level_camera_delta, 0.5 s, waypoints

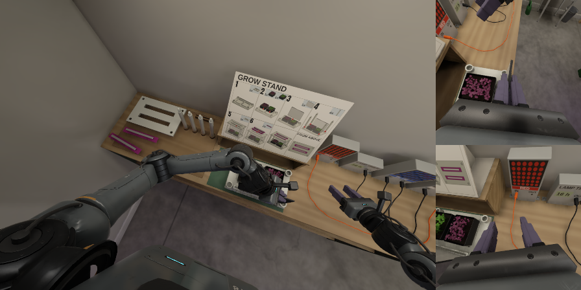R 497 649 58, 0 71 71, 100 0 0, 50. L 248 629 27, 65 72 -23, -33 0 -94, 8. Base. Head 20 69. Camera 854, 0 93 36, 100 0 0

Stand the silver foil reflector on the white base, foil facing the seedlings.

R500500500 L501506504500500500498 B500500500
